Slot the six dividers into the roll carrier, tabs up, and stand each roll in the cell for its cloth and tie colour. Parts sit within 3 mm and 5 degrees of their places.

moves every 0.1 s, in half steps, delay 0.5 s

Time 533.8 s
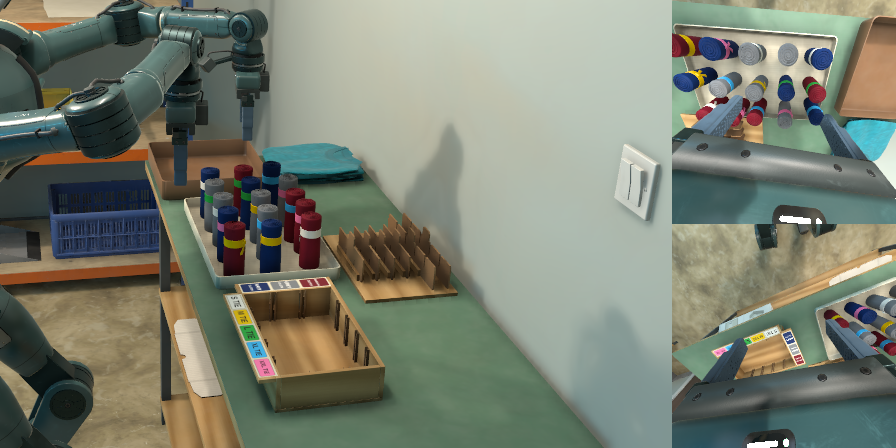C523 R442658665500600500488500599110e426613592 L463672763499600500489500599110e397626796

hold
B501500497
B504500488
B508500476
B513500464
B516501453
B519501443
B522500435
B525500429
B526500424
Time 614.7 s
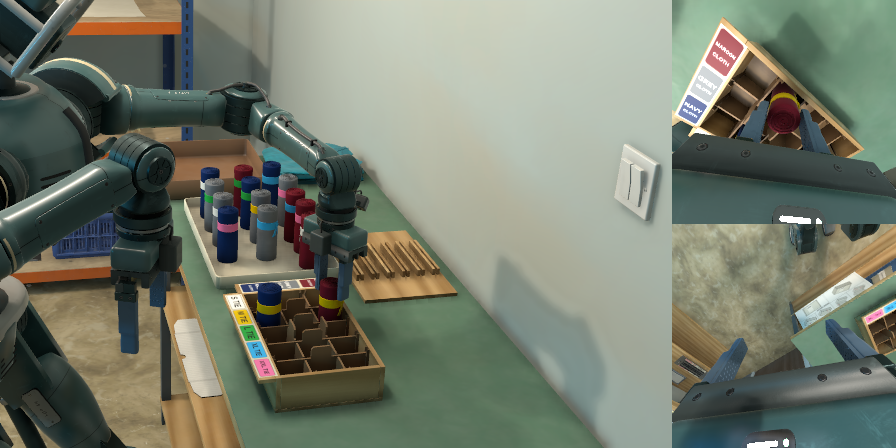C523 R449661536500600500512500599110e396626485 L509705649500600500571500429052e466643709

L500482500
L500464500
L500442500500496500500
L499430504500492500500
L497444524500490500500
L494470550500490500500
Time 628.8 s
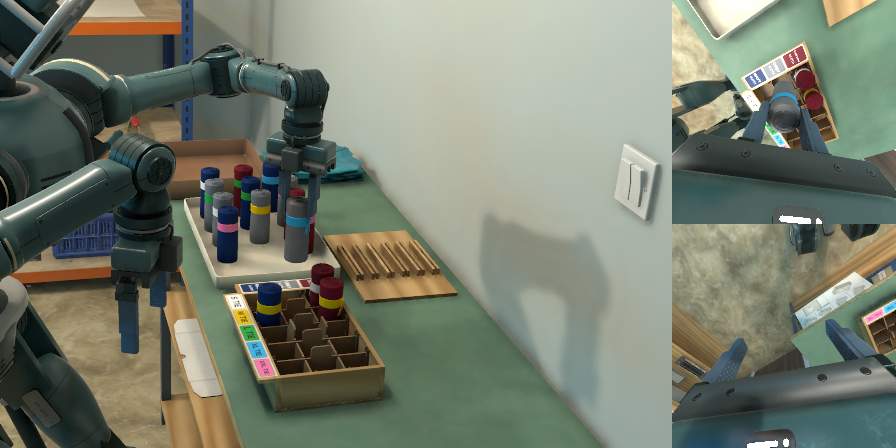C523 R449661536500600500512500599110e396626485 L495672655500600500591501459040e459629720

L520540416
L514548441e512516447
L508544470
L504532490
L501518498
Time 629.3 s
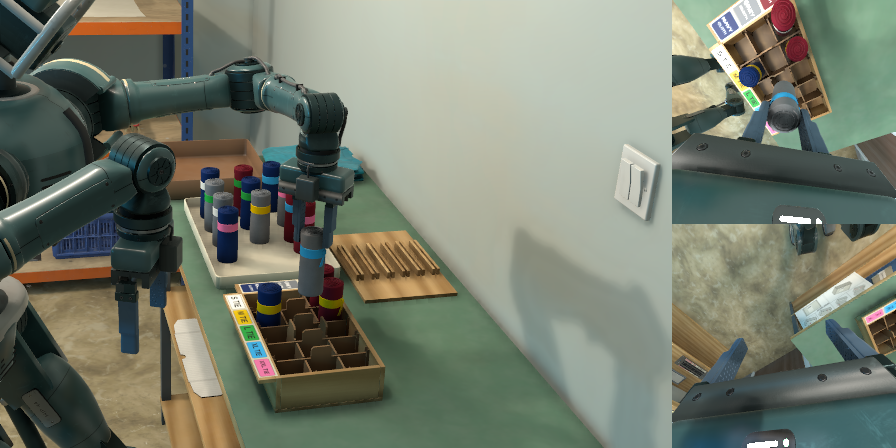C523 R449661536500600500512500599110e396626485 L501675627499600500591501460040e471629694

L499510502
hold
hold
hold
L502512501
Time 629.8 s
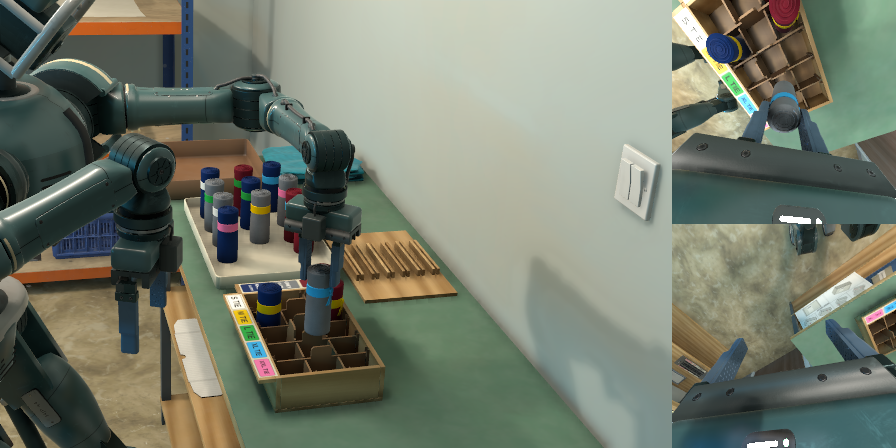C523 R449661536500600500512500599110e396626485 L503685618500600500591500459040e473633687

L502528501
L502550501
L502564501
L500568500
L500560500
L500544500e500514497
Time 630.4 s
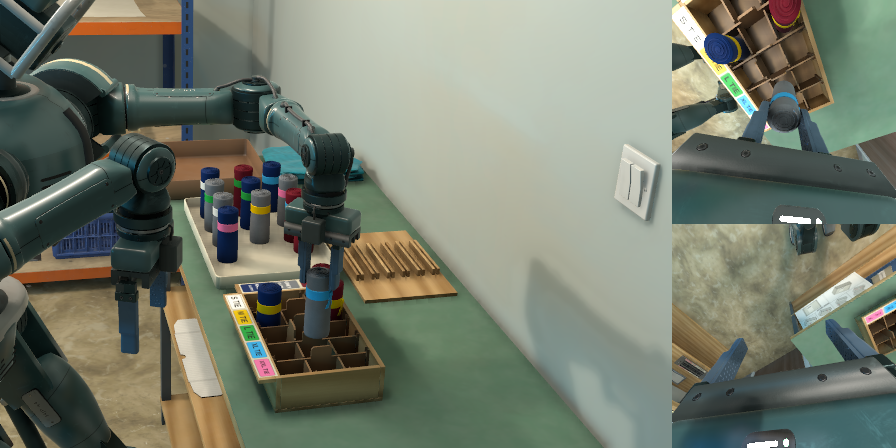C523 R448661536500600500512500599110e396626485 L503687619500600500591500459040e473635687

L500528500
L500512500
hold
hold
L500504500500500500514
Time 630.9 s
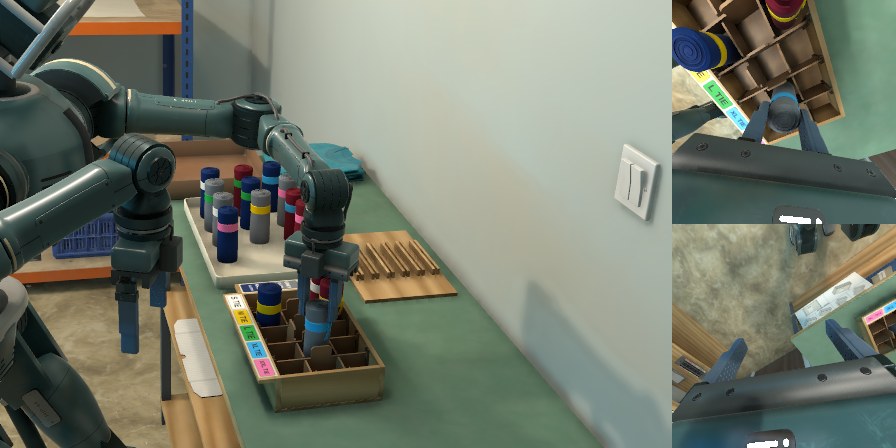C523 R449661536500600500512500599110e396626485 L503704619500600500591500459040e473642687

hold
L500502500
hold
hold
L500498500
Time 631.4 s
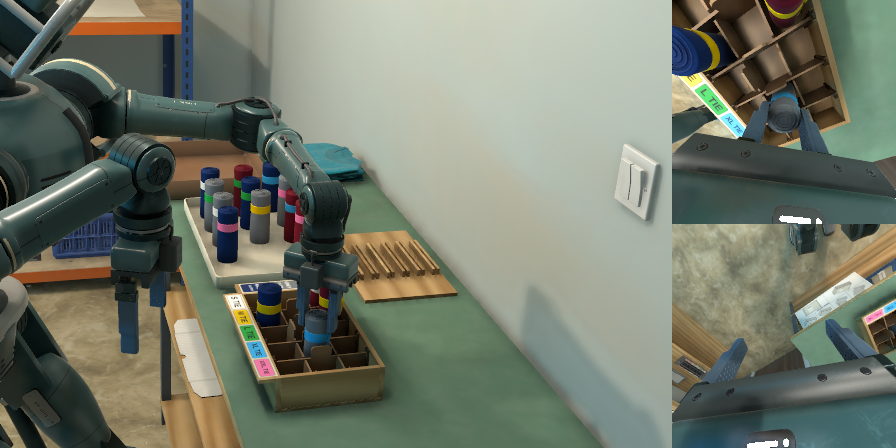C523 R448661536500600500512500599110e396626485 L503705619500600500591500459043e473643687

L500488500
L500472500
L497448503
L495422509
L488418529
L477434557
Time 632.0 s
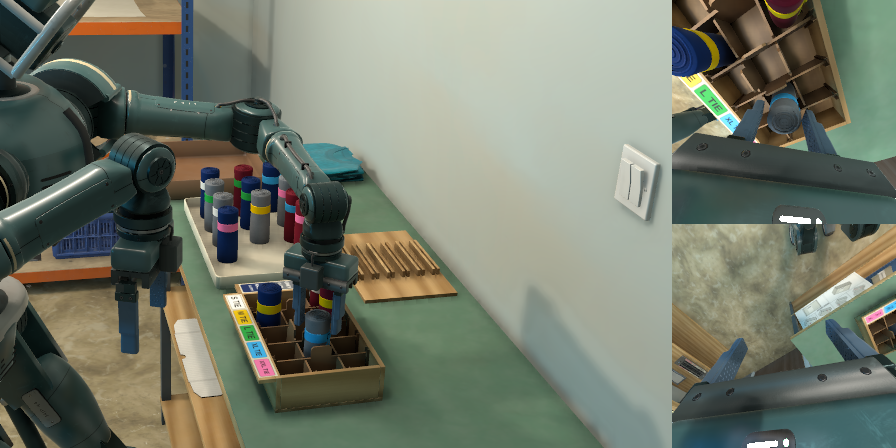C523 R449661536500600500512500599110e396626485 L503704619500600500591500459054e473642687

L466462582
L458484596e468488594
L456496602
L456500605
L456502605
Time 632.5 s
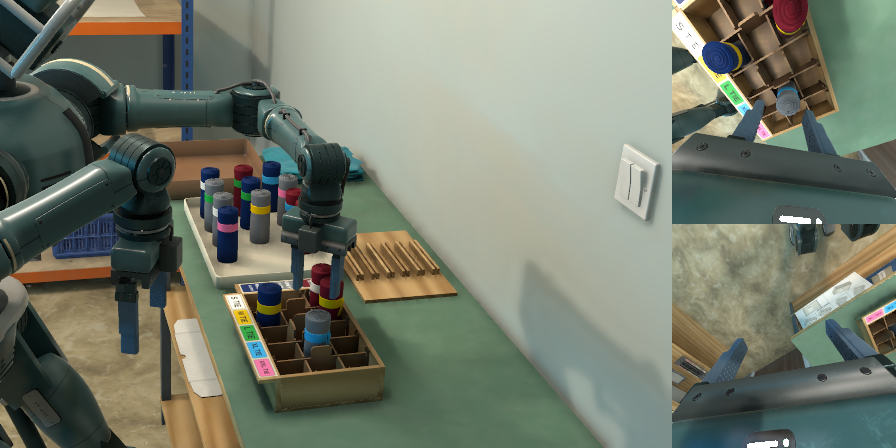C523 R449661535500600500512500599110e396626485 L501687625501600500591499459054e471635694

L458502604
L458502604
L455500604
L455500604
L458502604
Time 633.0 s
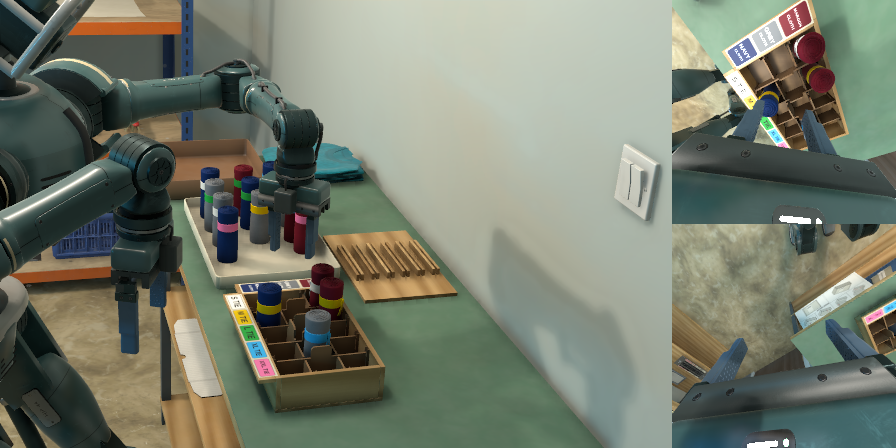C523 R449661536500600500512500599110e396626485 L489685651501600500591499459054e459634720

L458504604
L458504604
L458506604
L458508604
L456512602
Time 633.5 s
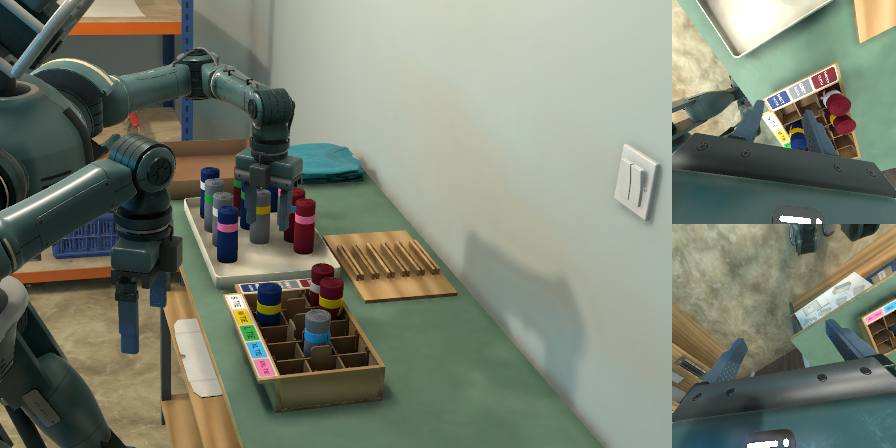C523 R449661536500600500512500599110e396626485 L477685679501600500591499459054e436636741

L458516604e391500516
L460524595e403504508
L467534580e424502502
L477536557e449500501
L488530529
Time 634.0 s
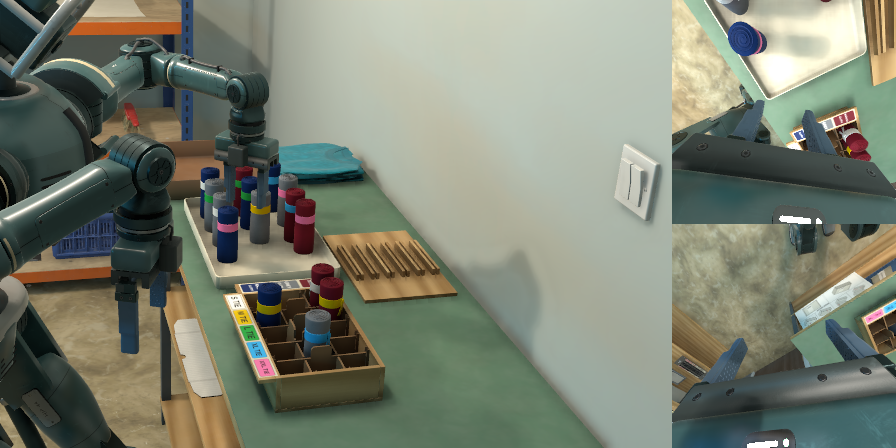C523 R449661536500600500512500599110e396626485 L465687705500600500591500459054e406635752

L496522510
L500514503
L500508500
hold
hold
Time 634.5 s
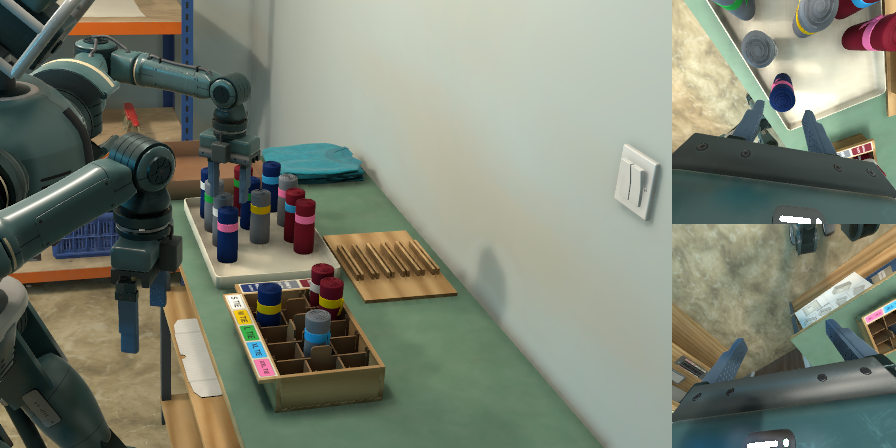C523 R449661536500600500512500599110e396626485 L458695723500600500591500459054e389636752

hold
L501512498
L501524498
L501532498
L500534500
L500526500
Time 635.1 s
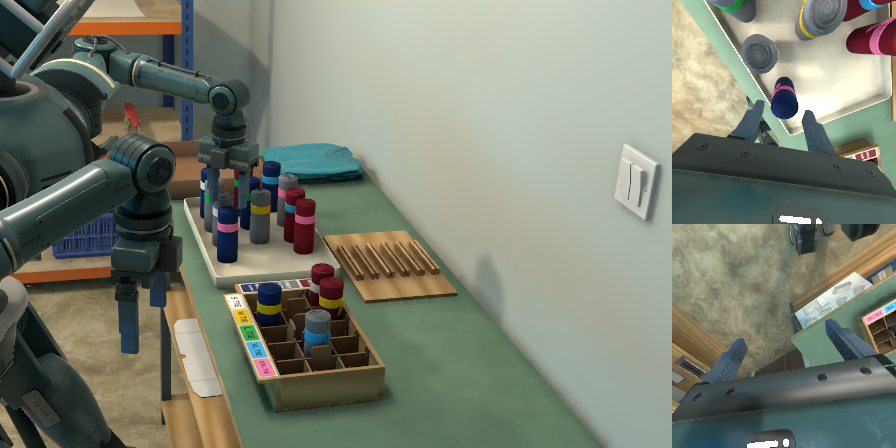C523 R449661536500600500512500599110e396626485 L457697723500600500591500459054e389636752

L500516500
hold
L500502500
L500500500500500500478
hold
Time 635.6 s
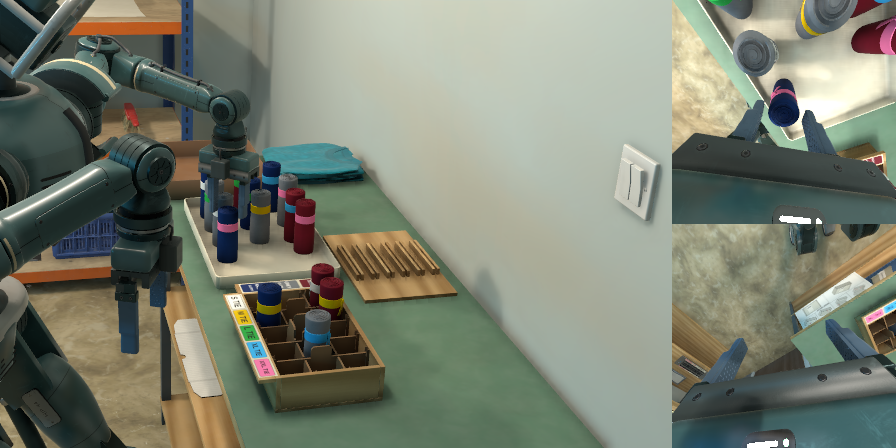C523 R449661536500600500512500599110e396626485 L458704723500600500591500459054e390635752

hold
hold
L500496500
L500482500
L501462496
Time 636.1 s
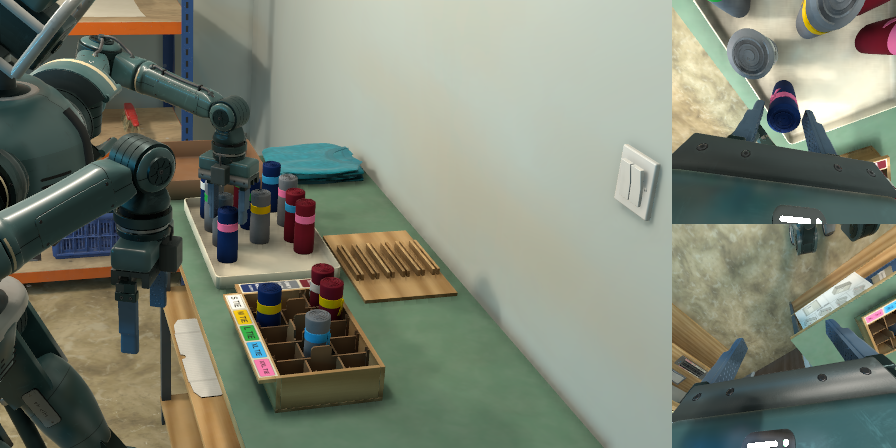C523 R449661536500600500512500599110e396626485 L458705723500600500591500459045e390635752

L506436478
L511418460
L517418438
L521428421
L526442406
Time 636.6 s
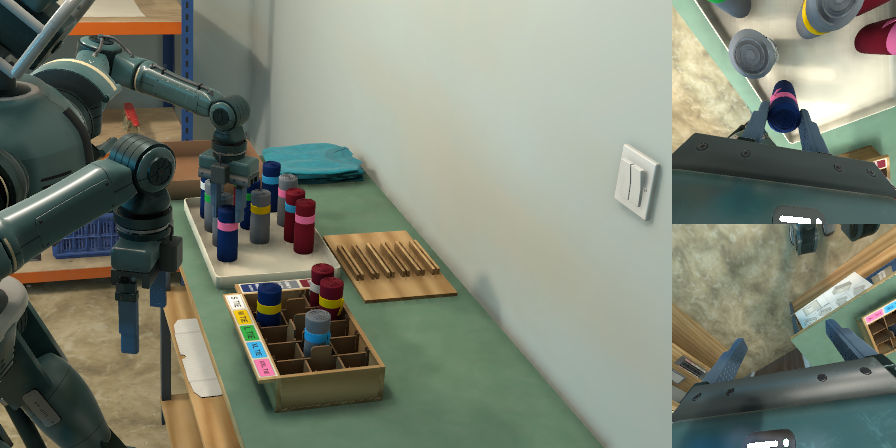C523 R449661536500600500512500599110e396626485 L458702723500600500591500459041e390635752

L529456400
L530466396
L531472394e612488465
L529476393e612480454
L531480392e611484446
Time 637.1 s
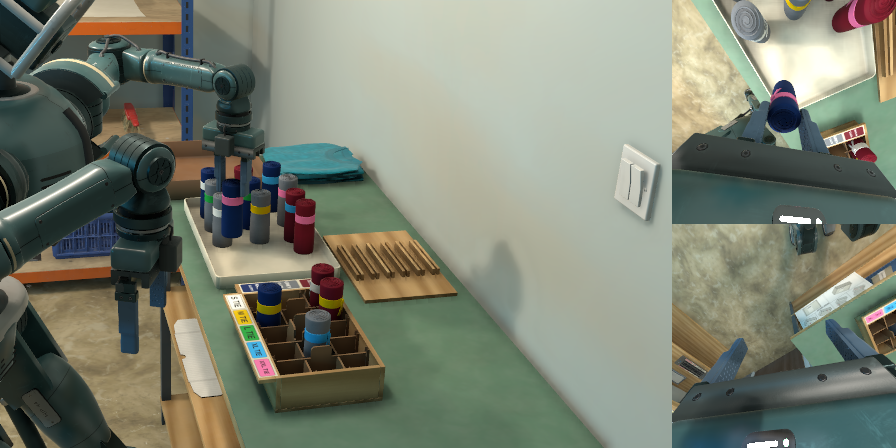C523 R448661536500600500512500599110e396626485 L463682706500600500591500459041e404635752

L531486392e605488437
L529490390e600484425
L529492390
L531492392
L531494392
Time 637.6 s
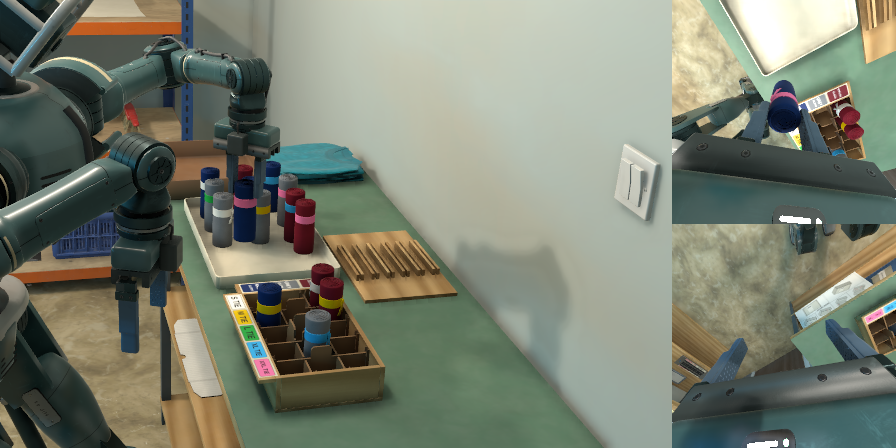C523 R448661536500600500512500599110e396626485 L470675681500600501591500459041e434632742

L531498392
L531500392
L531502392e547488400
L531504392
L531506392
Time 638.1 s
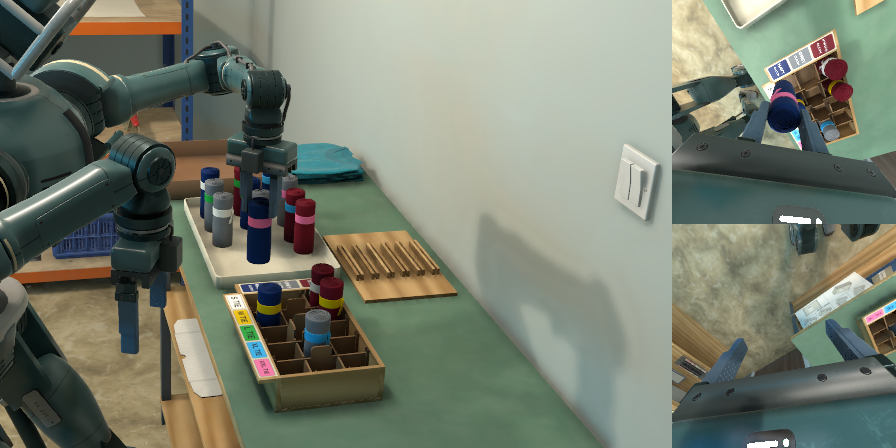C523 R449660536500600500512500599110e396626486 L479673653500600501591500459041e459629721

L529514393
L530522399
L525538416
L520548438
L512544465e502516464
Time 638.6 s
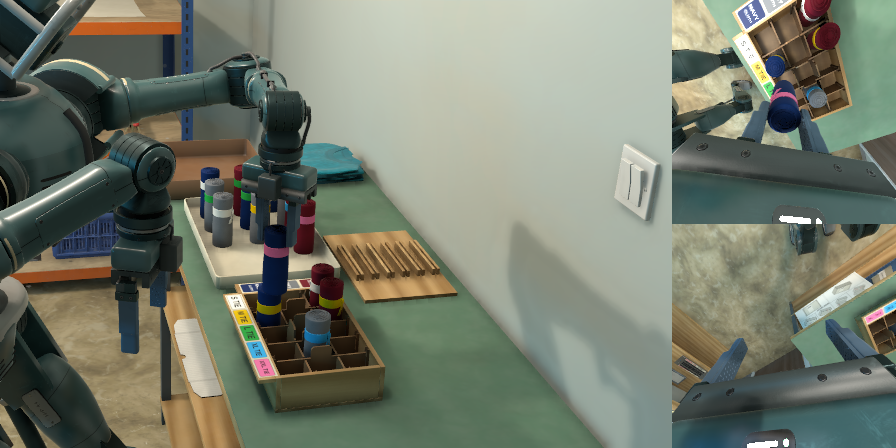C523 R449661536500600500512500599110e396626486 L487673624500600500591500460041e471627693

L506532490e501508490
L502518501
L500510503
L500504500
hold
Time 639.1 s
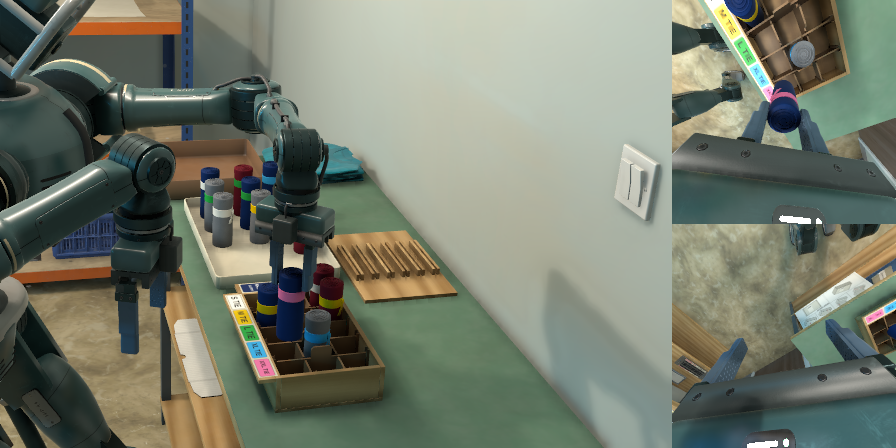C523 R449661535500600500512500599110e396626486 L494682602500600500591500460041e474631674

hold
hold
L500512500
L501526498
L503548500
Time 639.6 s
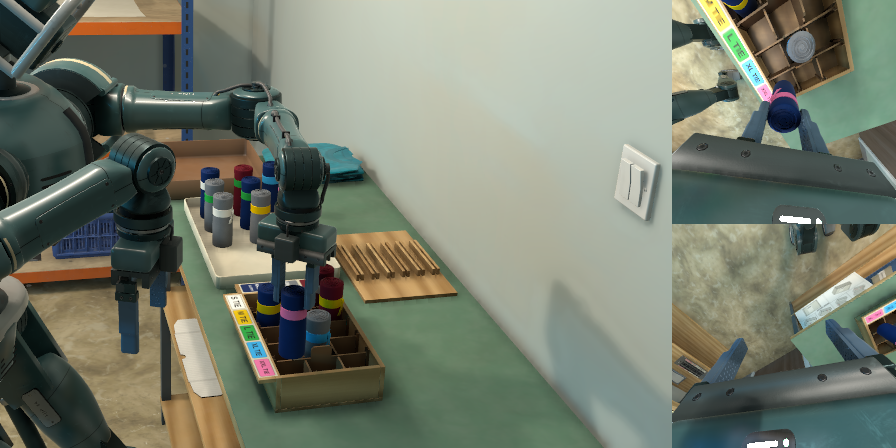C523 R449661536500600500512500599110e396626485 L494685602500600500591500459041e474632674

L503564500
L502570501
L500562500
L500544500
L500528500
L500512500
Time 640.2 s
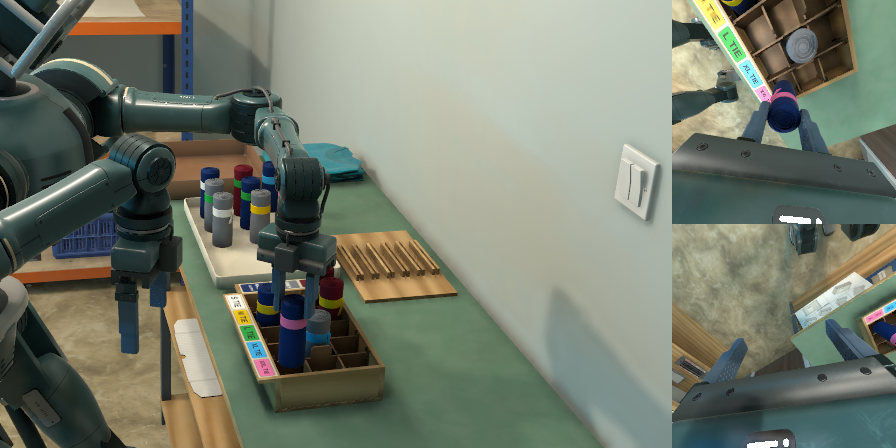C523 R449661536500600500512500599110e396626485 L494693601500600500591500459041e474637674

hold
hold
L500504500500500500514
hold
hold
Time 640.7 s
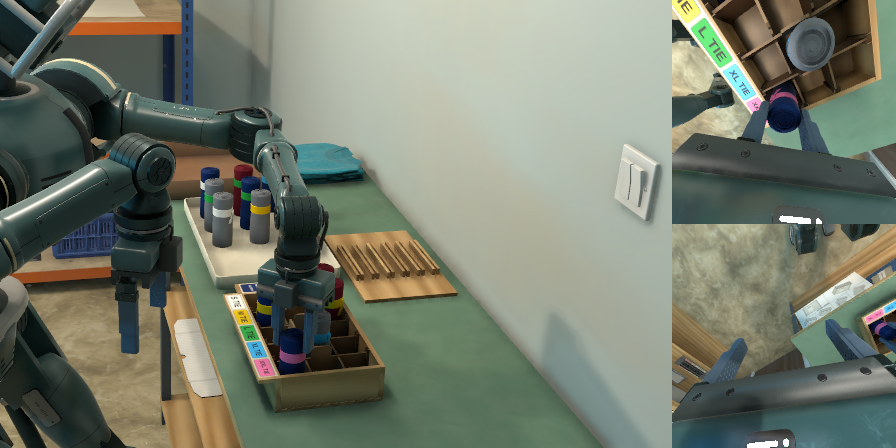C523 R449661536500600500512500599110e396626485 L494705601500600500591500459041e474643673

hold
L500498500
hold
L500494500
L500480500
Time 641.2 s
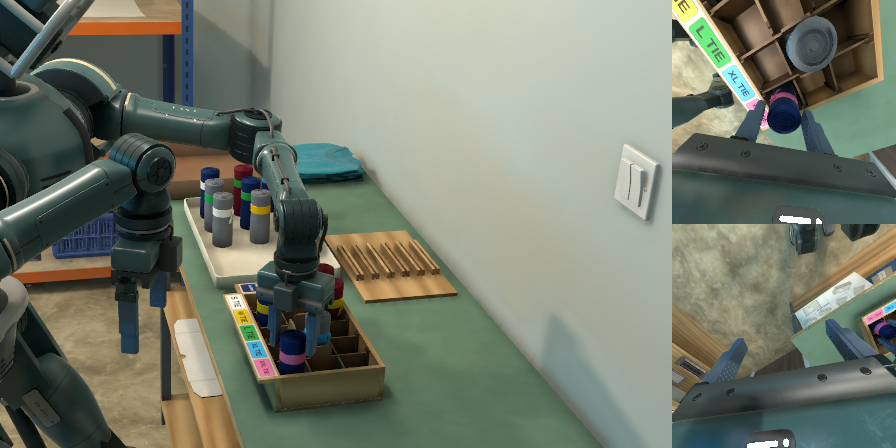C523 R449661536500600500512500599110e396626485 L494705601500600500591500459055e474643673

L502460501e502472504
L501436511
L500422527
L500436561
L504462593
L504484612
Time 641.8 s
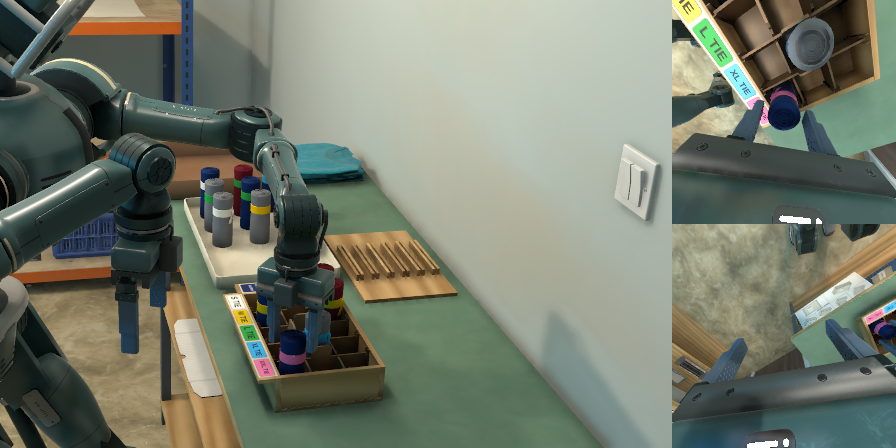C523 R449661536500600500512500599110e396626485 L494701601500600500591500459055e474641674

L504494617e478496605
L504500617e470496601
L504502617e463496598
L504502617
L504500617
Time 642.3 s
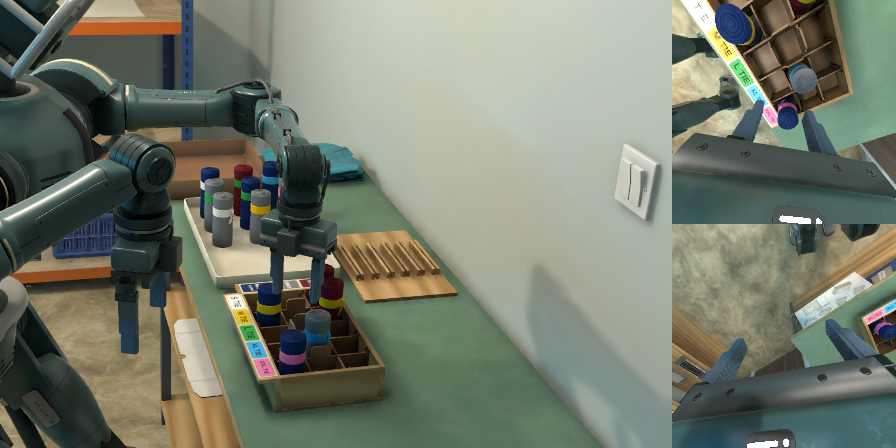C523 R449661536500600500512500599110e396626485 L495688623501600499591499459055e472634691

L502500616
L502500616
L504500617
L504500617e436498564
L504500617e434494557
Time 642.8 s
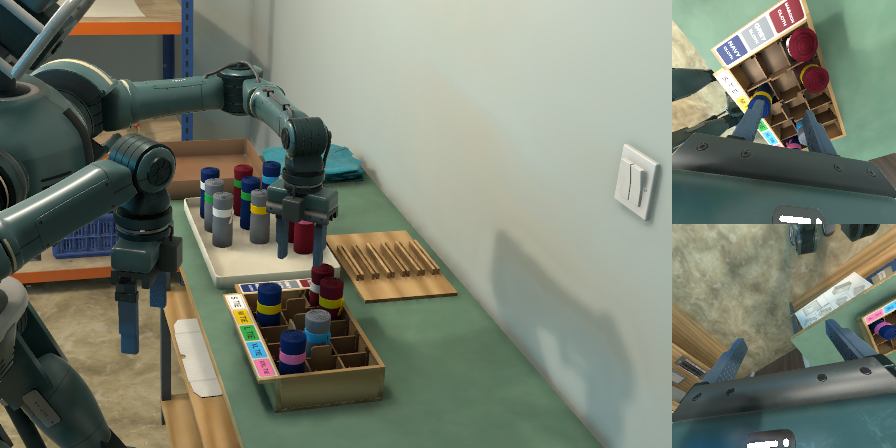C523 R449661536500600500512500599110e396626485 L495688650500600499591499459055e461634718

L504502617
L504502617
L504504617
L504506615
L504506617
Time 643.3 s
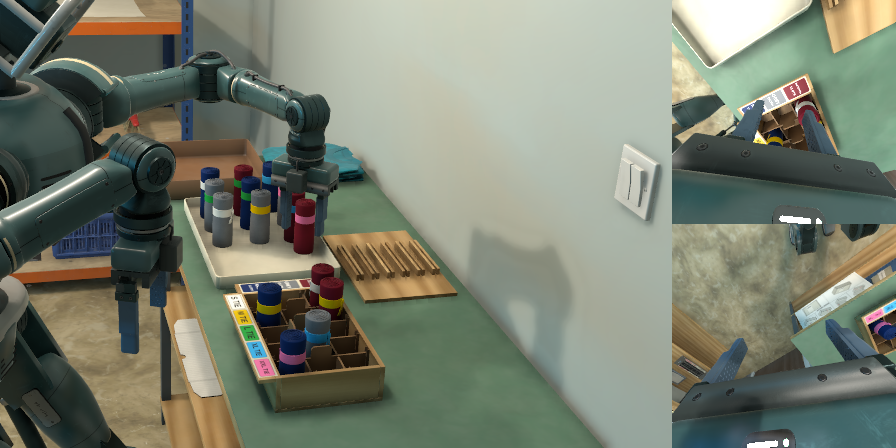C523 R449660536500600500512500599110e396626485 L495688681500600500591500459055e444635736

L504508617
L504514615
L503520603
L502524589
L501524559
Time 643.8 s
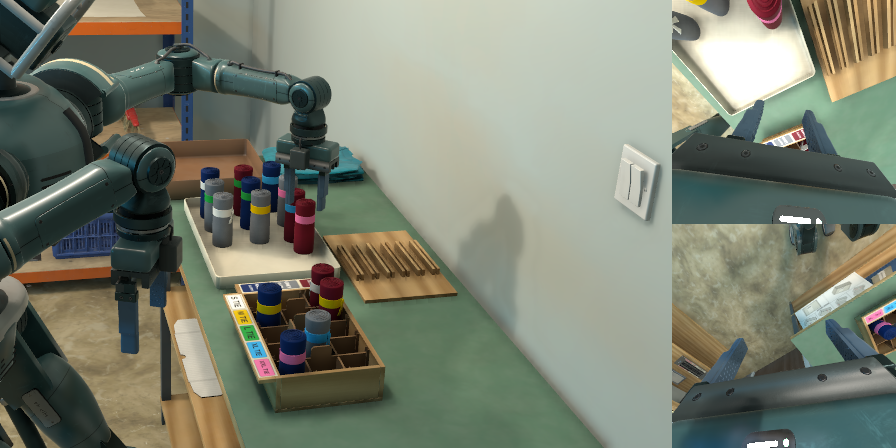C523 R449661536500600500512500599110e396626485 L496689712500600500591500459055e429636745

L502522528
L501518508
L502512501
hold
hold
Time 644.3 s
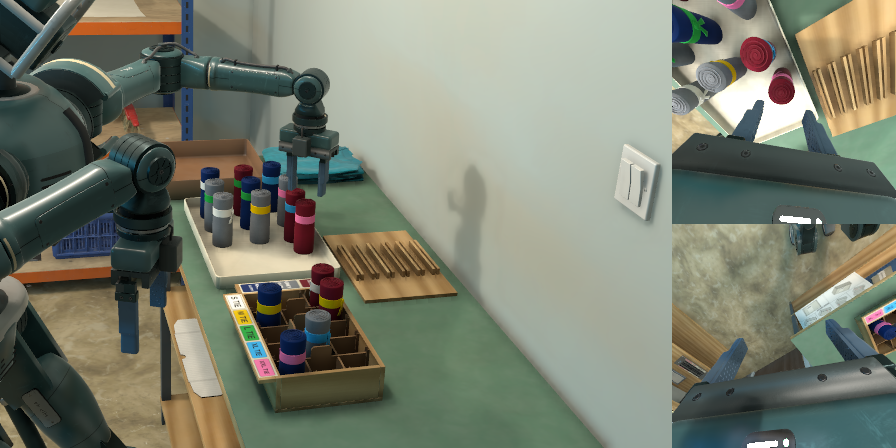C523 R449660536500600500512500599110e396626485 L496694737500600499591500459055e422637748

hold
L500512500
L499526502501500498500
L500534503
L500532503
L500526500
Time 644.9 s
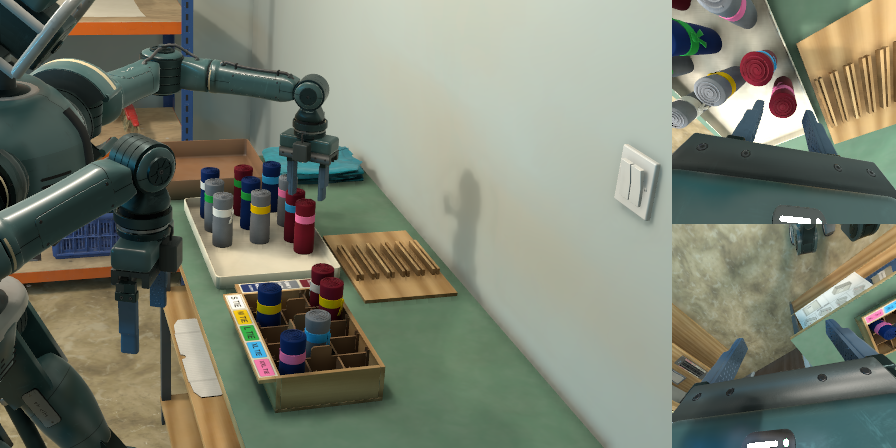C523 R449661536500600500512500599110e396626485 L496697738500600500591500459055e422637748

L500516500
hold
L500502500
L500500500500500500478
hold
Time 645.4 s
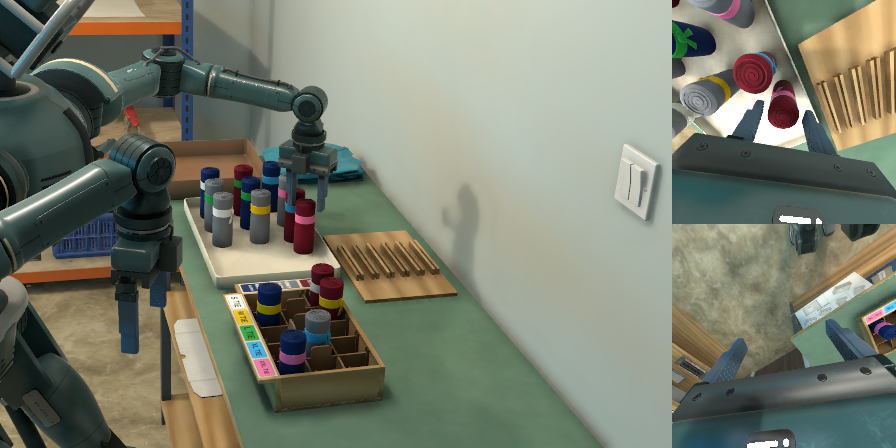C523 R449661536500600500512500599110e396626485 L496704738500600500591500459055e422639748

hold
hold
L501496498
L501482498
L501460493
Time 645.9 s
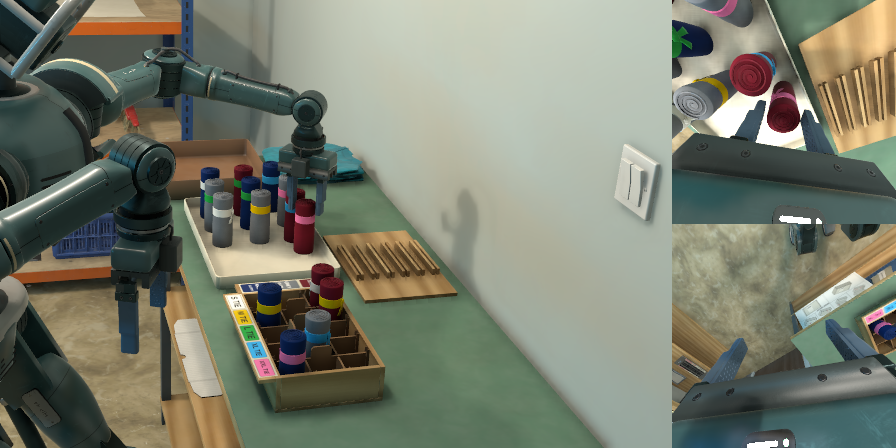C523 R449661536500600500512500599110e396626485 L496705738500600500591500459042e423639748

L503434476
Re500502500 L507416456e512482495
L511416433
L515428415
L517446401
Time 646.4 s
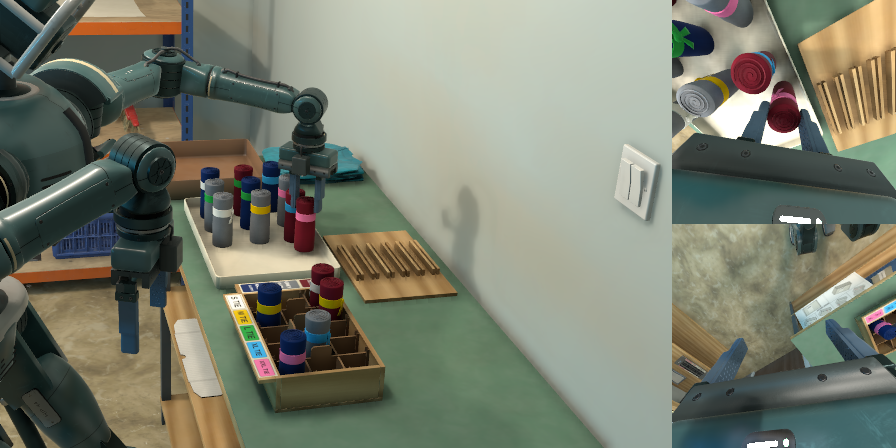C523 R449661536500600500512500599110e396626485 L496701738500600500591500459041e422638748

L518458394499500502500
L518466391
L518472388e560484462
L519478387e562484456
L519482387e562482450
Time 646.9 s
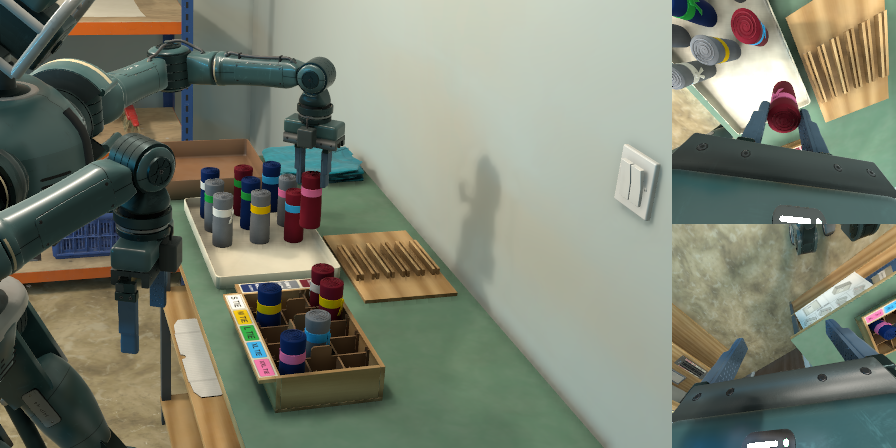C523 R449660536500600500512500599110e396626485 L500682720500600501591500459041e430634745

L521486388e561486445
L522488386
L520492385
L518494385
L519496387
